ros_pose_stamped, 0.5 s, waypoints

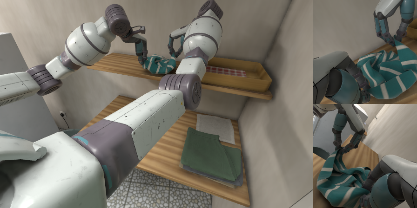R 924 -216 1264, 12 13 -98, 12 98 14, 0, tips 21 52 151, 29 69 154, 6 67 152. L 807 -64 1241, 15 -8 -99, -99 -7 -14, 0, tips 21 -52 152, 30 -68 155, 5 -65 153. Base. Camera 93 -393 1504, 78 26 -57, 34 -94 2
right_pose: {position: {x: 0.9240, y: -0.2158, z: 1.2638}, orientation: {x: 0.062, y: 0.994, z: 0.070, w: 0.054}}
right_gripper: {position: 0.0000}
right_thumb: {thumb_x: 0.0213, thumb_y: 0.0515, thumb_z: 0.1514}
right_index: {index_x: 0.0294, index_y: 0.0690, index_z: 0.1541}
right_middle: {middle_x: 0.0057, middle_y: 0.0666, middle_z: 0.1524}
left_pose: {position: {x: 0.8067, y: -0.0645, z: 1.2411}, orientation: {x: -0.726, y: 0.683, z: -0.082, w: 0.020}}
left_gripper: {position: 0.0000}
left_thumb: {thumb_x: 0.0213, thumb_y: -0.0517, thumb_z: 0.1524}
left_index: {index_x: 0.0298, index_y: -0.0681, index_z: 0.1549}
left_middle: {middle_x: 0.0054, middle_y: -0.0648, middle_z: 0.1532}
base: {forward: 0.0000, left: 0.0000, turn_left: 0.000}

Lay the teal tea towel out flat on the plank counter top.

right_pose: {position: {x: 0.8651, y: -0.2032, z: 1.3199}, orientation: {x: 0.320, y: 0.930, z: 0.158, w: 0.090}}
right_thumb: {thumb_x: 0.0235, thumb_y: 0.0636, thumb_z: 0.1474}
right_index: {index_x: 0.0290, index_y: 0.0583, index_z: 0.1502}
right_middle: {middle_x: 0.0058, middle_y: 0.0650, middle_z: 0.1517}
left_pose: {position: {x: 0.7930, y: -0.0022, z: 1.3046}, orientation: {x: -0.709, y: 0.685, z: -0.148, w: 0.073}}
left_gripper: {position: 0.0003}
left_thumb: {thumb_x: 0.0235, thumb_y: -0.0664, thumb_z: 0.1471}
left_index: {index_x: 0.0291, index_y: -0.0550, index_z: 0.1499}
left_middle: {middle_x: 0.0057, middle_y: -0.0623, middle_z: 0.1521}
base: {forward: 0.0001, left: 0.0000, turn_left: 0.000}
